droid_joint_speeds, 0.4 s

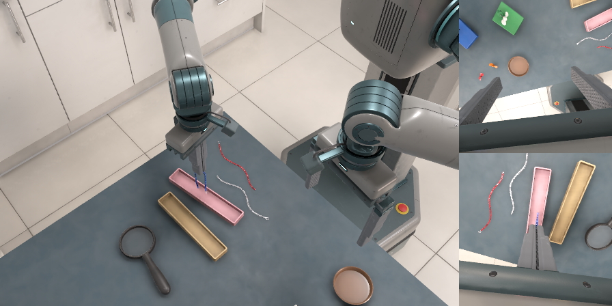R joints 94 10 -93 78 -86 89 -39, 654 24 122, 0 0 -100, 95 30 0, 1. L joints 118 55 -101 107 -71 97 -128, 547 333 277, 0 0 -100, 0 -100 0, 128. Torso joints 646. Camera 938 575 1017, -33 -49 -81, -83 56 0

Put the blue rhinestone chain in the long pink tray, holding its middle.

[0.00, 0.00, 0.00, 0.00, 0.00, 0.00, 0.00, 1.00, 0.00, 0.00, 0.00, 0.00, 0.00, 0.00, 0.00, 0.00, 0.000]
